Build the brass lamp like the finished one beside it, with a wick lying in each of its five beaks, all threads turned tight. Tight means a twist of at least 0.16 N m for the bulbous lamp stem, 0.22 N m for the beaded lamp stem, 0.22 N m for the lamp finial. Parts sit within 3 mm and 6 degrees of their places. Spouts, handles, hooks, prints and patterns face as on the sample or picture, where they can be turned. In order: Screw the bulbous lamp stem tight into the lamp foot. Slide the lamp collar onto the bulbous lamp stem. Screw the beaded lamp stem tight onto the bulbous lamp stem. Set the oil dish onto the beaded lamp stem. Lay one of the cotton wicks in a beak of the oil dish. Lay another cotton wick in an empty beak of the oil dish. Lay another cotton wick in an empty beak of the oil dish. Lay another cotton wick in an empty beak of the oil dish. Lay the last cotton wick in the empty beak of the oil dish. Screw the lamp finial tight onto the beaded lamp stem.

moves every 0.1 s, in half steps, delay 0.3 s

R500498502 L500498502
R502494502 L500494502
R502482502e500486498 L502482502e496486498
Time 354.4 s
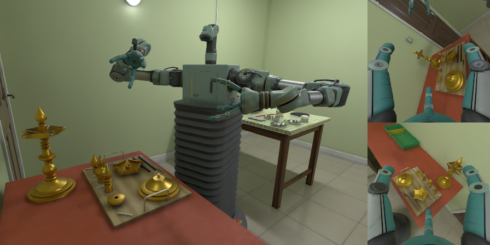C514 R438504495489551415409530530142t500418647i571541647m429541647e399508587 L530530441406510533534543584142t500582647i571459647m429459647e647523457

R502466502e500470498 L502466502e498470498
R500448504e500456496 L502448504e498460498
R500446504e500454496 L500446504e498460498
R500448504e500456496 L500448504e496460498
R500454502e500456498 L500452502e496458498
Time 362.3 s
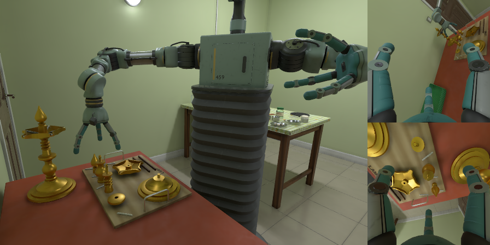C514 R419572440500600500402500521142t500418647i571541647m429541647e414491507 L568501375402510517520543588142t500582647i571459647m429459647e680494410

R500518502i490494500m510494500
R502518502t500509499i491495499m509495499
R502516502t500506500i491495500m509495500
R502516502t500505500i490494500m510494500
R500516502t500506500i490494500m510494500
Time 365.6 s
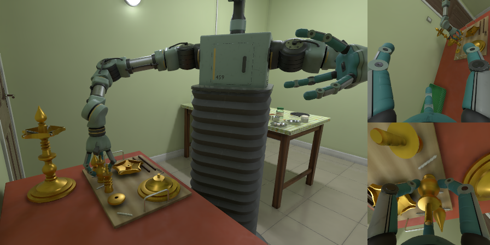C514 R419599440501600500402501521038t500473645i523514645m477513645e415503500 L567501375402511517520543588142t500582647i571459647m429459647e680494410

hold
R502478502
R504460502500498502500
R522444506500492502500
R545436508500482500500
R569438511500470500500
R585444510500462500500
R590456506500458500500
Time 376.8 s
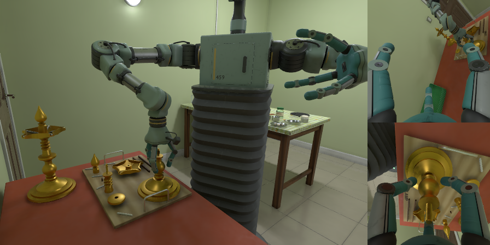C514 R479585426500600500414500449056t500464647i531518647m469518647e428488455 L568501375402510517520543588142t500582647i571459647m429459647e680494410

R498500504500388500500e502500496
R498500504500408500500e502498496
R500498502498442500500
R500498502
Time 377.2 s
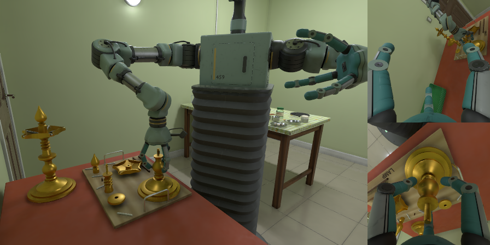C514 R478586426500600501475501403056t500464647i531518647m469518647e428488455 L568501375402510517520543588142t500582647i571459647m429459647e680494410

hold
hold
hold
hold
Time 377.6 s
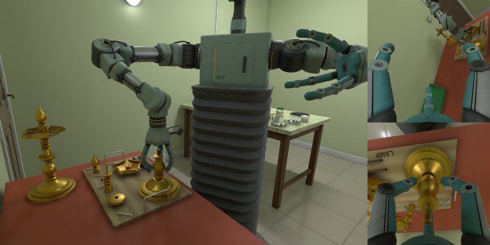C514 R478586426500600500500500400056t500464647i531518647m469518647e428488455 L568501375402510517520543588142t500582647i571459647m429459647e680494410

hold
R498500504
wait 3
Rt500505500i496498500m504498500
Rt500512500i489494500m510494500
Rt500509498i489494497m510494497
Rt500503500i498498500m502499500
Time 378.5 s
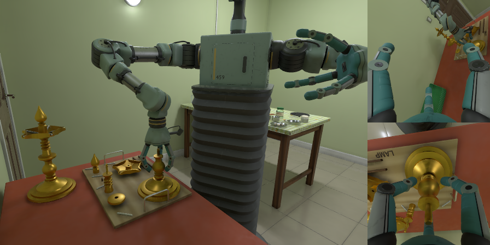C514 R478586426500600500500500400055t500465647i531518647m470518647e428488455 L568501375402510517520543588142t500582647i571459647m429459647e680494410

Rt500507498i493496498m507496498
Rt500518493i480488491m520489491
Rt500528486i468481480m532481480
Rt500531484i465479476m536479476
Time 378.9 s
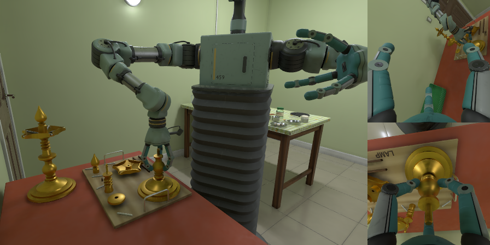C514 R478586426500600500500500400038t500473646i523514646m476514646e428488455 L568501375402510517520543588142t500582647i571459647m429459647e680494410

R500496502500504500500t500529486i466480478m534480478
R500496502500528500500t500528486i467481479m533481479
R500496502500558500500t500527486i468481479m532481479
R500496504500590500500t500527487i468481480m531481480
R500496504500610500500t500526487i469482480
R498496504500620500500
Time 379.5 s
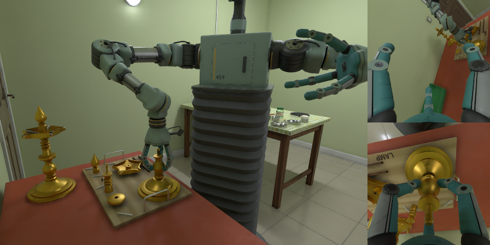C514 R478586426500600500484500401038t500473646i523514646m477514646e427489456 L568501375402510517520543588142t500582647i571459647m429459647e680494410

R498496504500624500500
R498496504500624500500
R500496504500624500500m530481481
R500496504500624500500
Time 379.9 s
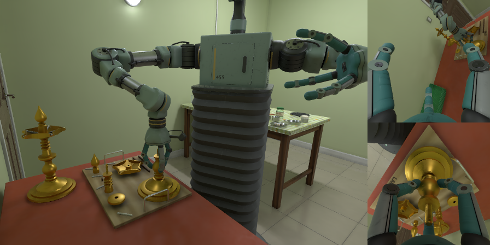C514 R478586426501600500423501436038t500473646i524513646m477514646e425496461 L568501375402510517520543588142t500582647i571459647m429459647e680494410

R500496504500624500500
R500496504500624500500
R500496504500624500500
R500496504500624500500
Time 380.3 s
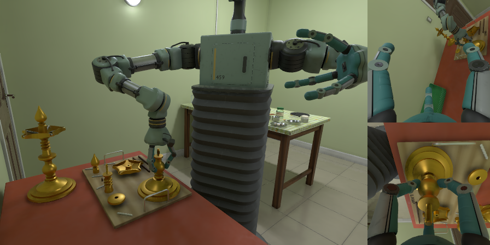C514 R478586426500600500400501509038t500473646i524513646m477514646e424504465 L568501375402510517520543588142t500582647i571459647m429459647e680494410

R500496504500624500500
R500496504500626500500
R500496504500626500500
R500496504500624500500
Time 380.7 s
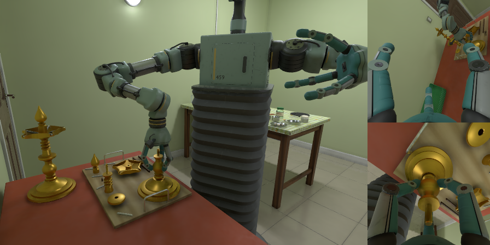C514 R478586426500600499436501577038t500473646i524513646m477514646e424511469 L568501375402510517520543588142t500582647i571459647m429459647e680494410

R500496504500624500500
R500496504500624500500
R500496504500624500500
R500496504500624500500
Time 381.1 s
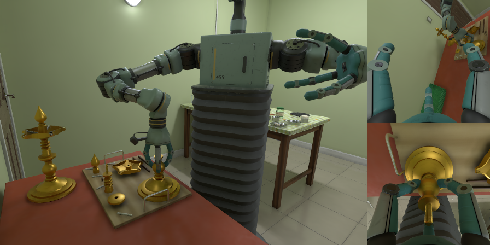C514 R478586426500600499510501600038t500473646i523513646m477513646e425519472 L568501375402510517520543588142t500582647i571459647m429459647e680494410

R500496504500624500500e511530509
R500496504500624500500e506512501
R500496504500624500500e504504496
R500496504500624500500e502502496
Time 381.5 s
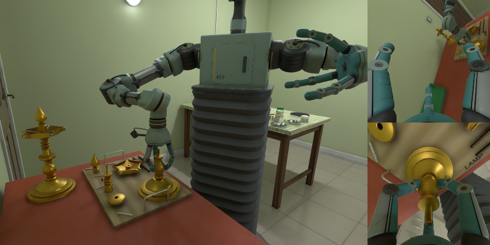C514 R478586426500600500583501555038t500473646i523514646m477513646e427526475 L568501375402510517520543588142t500582647i571459647m429459647e680494410

R500496502500622500500e500500498
R500496502500610500500
R500496502500590500500e500498496
R500496504500556500500
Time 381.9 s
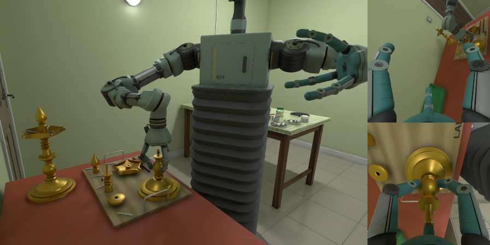C514 R478586426499600500598501481038t500473646i523514646m477514646e428526475 L568501375402510517520543588142t500582647i571459647m429459647e680494410

hold
hold
hold
hold
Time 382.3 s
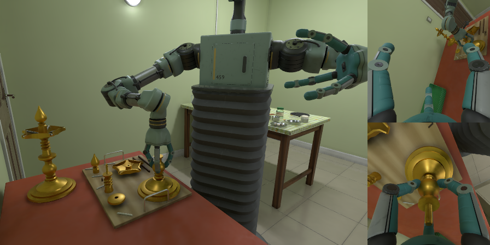C514 R478586426500600500587501450038t500473646i523514646m477514646e428526475 L568501375402510517520543588142t500582647i571459647m429459647e680494410

R500496502500494500500t500514495i483490493m516489493
R500496502500486500500t500499500i499500500m501500500
R500496502500462500500t500498500i501500500m499501500
R500496502500436500500t500498500i502501500m499502500
R500498502500408500500t500497500i503501500m498502500
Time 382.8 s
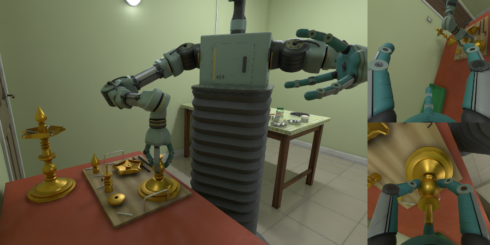C514 R478586426500600501589501455041t500471647i524515647m475514647e428526475 L568501375402510517520543588142t500582647i571459647m429459647e680494410

R500498502500390500500t500494500i506503500m495503500
R500498504500380498500t500494500i506503500m495503500
R500496504500376498500t500496500i504502500e490454483
R500496504500376500500
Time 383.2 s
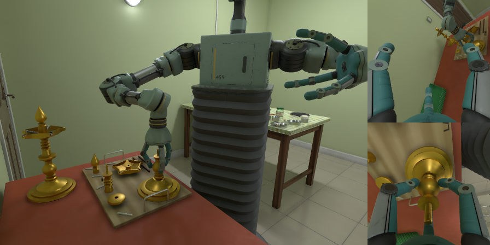C514 R478586426499600500600501502048t500468647i527516647m472516647e426521472 L568501375402510517520543588142t500582647i571459647m429459647e680494410

R500496502498376500500
R500498502500376500500
R498498502500374500500
R498498502500374500500
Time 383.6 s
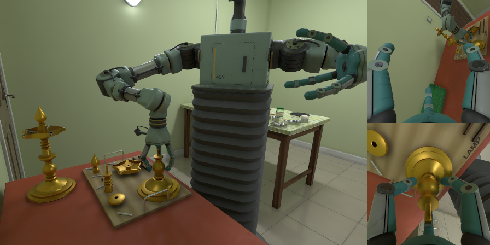C514 R478586426499600500562501579056t500464647i531518647m469518647e425513469 L568501375402510517520543588142t500582647i571459647m429459647e680494410

R500498502500376498500
R500498502500376498500
R500498502500376500500e502458476
R500498504498376500500
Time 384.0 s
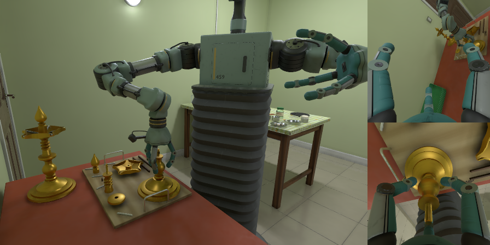C514 R478586426500600500487500599056t500464647i531518647m469518647e424507466 L568501375402510517520543588142t500582647i571459647m429459647e680494410

R500496504500376500500
R500496504500376500500
R500496502500374500500
R500498502500374498500e511454473
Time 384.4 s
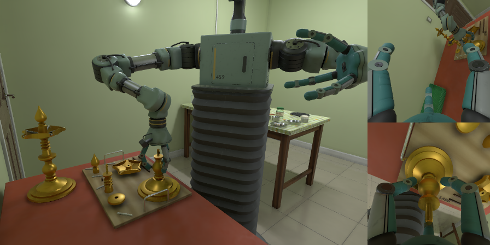C514 R478586426500600500421500561056t500464647i531518647m469518647e425499462 L568501375402510517520543588142t500582647i571459647m429459647e680494410

R500498502500376498500
R498498502500376500500
R500498502498376500500e510474483
R498496502498376500500e505492494
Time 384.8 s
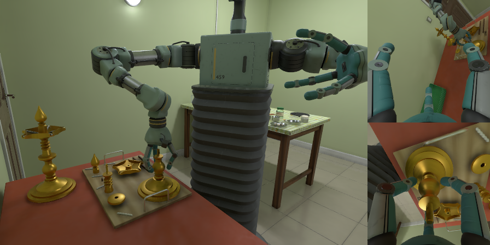C514 R478586426500600500400500496056t500464647i531518647m469518647e426491458 L568501375402510517520543588142t500582647i571459647m429459647e680494410

R500498504500376500500e498502502
R498498504500376500500e498502502
R500498502500378500500e502500496
R500498502500390500500e502506498
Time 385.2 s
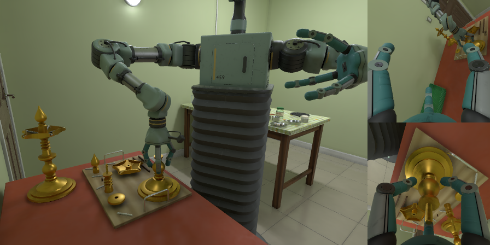C514 R478586426500600500432500426056t500464647i531518647m469518647e427488456 L568501375402510517520543588142t500582647i571459647m429459647e680494410

R500498502500408500500
R500498504500444500500e500502500
R500498504500474500500
hold
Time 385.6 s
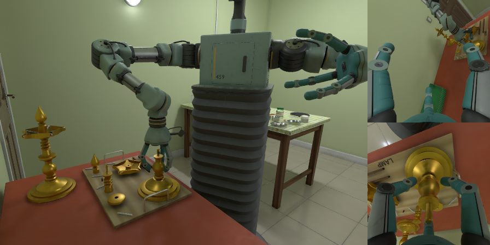C514 R478586426500600500496500400056t500464647i531518647m469518647e427488456 L568501375402510517520543588142t500582647i571459647m429459647e680494410

hold
hold
Rt500509500i492495500m508496500
Rt500504499i496497499m505497499
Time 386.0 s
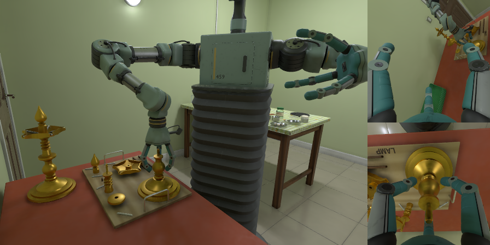C514 R478586426500600501507501400056t500464647i531518647m469518647e427488456 L568501375402510517520543588142t500582647i571459647m429459647e680494410

Rt500514496i483490494m518490494
Rt500505500i495497500m505497500
Rt500500501i502501501m499501501
Rt500509497i486492494m514492494
Rt500521490i471484483m529483483
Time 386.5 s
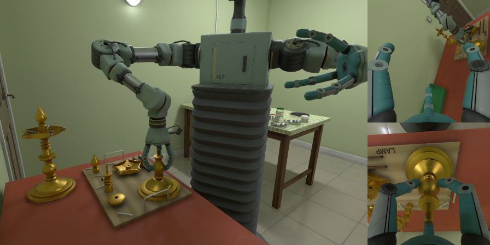C514 R478586426500600501507501400040t500472646i524514646m475514646e427488456 L568501375402510517520543588142t500582647i571459647m429459647e680494410

Rt500529484i463479474m537478473
R500498502500516500500i464480475m536479475
R500498502500544500500
R500498502500576500500t500527486
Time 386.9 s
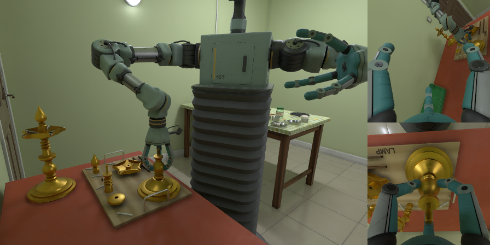C514 R478586426500600501507501400038t500474645i523513645m476514646e427488456 L568501375402510517520543588142t500582647i571459647m429459647e680494410

R500498502500602500500i465480476
R500498502500618500500
R500498502500626500500
R500498502500626500500
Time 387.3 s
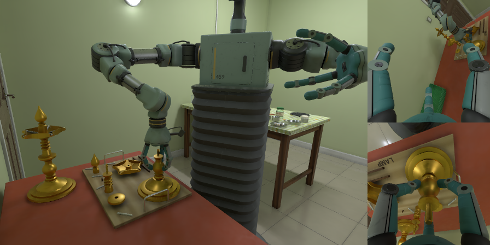C514 R478586426500600501468501405038t500474645i523513645m476514645e426492458 L568501375402510517520543588142t500582647i571459647m429459647e680494410

R500498502500626500500
R500498502500626500500
R500498502500626500500
R500498502500626500500
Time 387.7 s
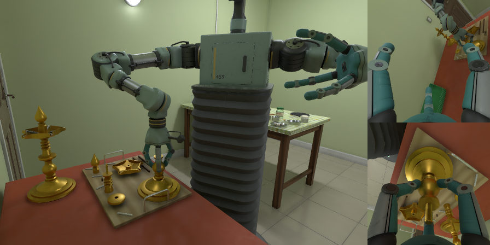C514 R479586426501600500406501466038t500474645i523513645m476514645e424500463 L568501375402510517520543588142t500582647i571459647m429459647e680494410

R500498502500626500500
R500498502500628500500
R500498502500628500500
R500498502500626500500
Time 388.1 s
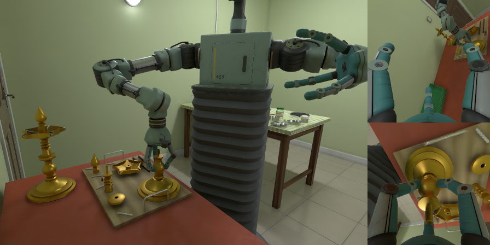C514 R478586426501600500410501544038t500474645i523513645m476514645e424508467 L568501375402510517520543588142t500582647i571459647m429459647e680494410

R500498502500626500500i464481475
R500498502500626500500
R500498502500626500500
R500498502500626500500
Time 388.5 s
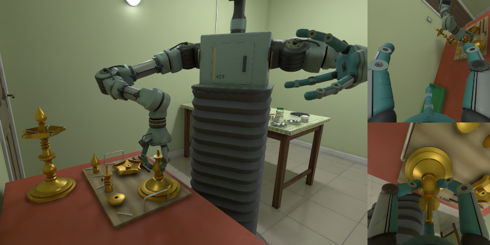C514 R478586426500600499469501595038t500474645i523513645m476514645e425515470 L568501375402510517520543588142t500582647i571459647m429459647e680494410

R500498502500626500500
R500498502500626500500
R500498504500626500500e509528509
R500498504500626500500e506516503
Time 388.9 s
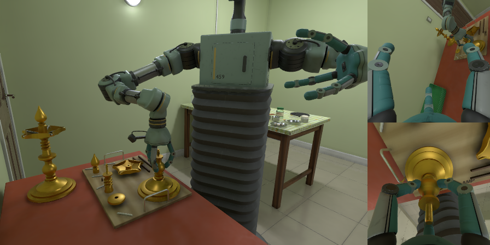C514 R478586426500600500537500593038t500474645i523513645m476514645e427522474 L568501375402510517520543588142t500582647i571459647m429459647e680494410

R500498502500626500500e500502498
R500498502500628500500e500502498
R500498502500628500500e502502498
R500498502500618500500e502502500
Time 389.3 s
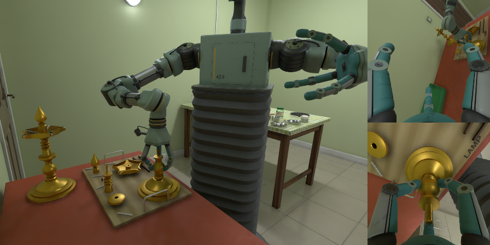C514 R478586426500600500596500529038t500474645i523513645m476514645e428526475 L568501375402510517520543588142t500582647i571459647m429459647e680494410

R500498502500602500500e502502500
R500498502500574500500
R500498502500542500500
hold
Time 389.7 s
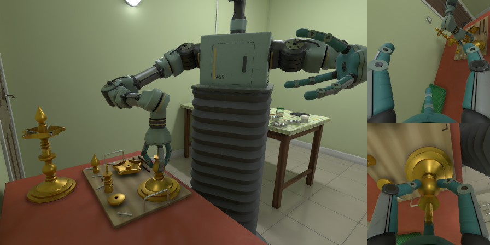C514 R478586426500600501594500465038t500474645i523513645m476514645e428526475 L568501375402510517520543588142t500582647i571459647m429459647e680494410

hold
hold
R498498502500494500500t500514494i480490490m520489490
R498498502500484500500t500501500i499500500m501500500
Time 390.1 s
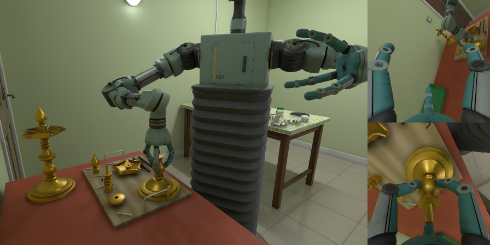C514 R478586426500600501586501448038t500474645i523513645m476514645e428527475 L568501375402510517520543588142t500582647i571459647m429459647e680494410

R500498502500460500500t500498500i501500500m499501500
R500498502498434500500t500497500i502501500m498501500
R500498502500406500500t500497500i502501500m498502500
R500498502500386500500t500495500i505502500m496503500
R500498502500374500500t500495500i506503500m496503500
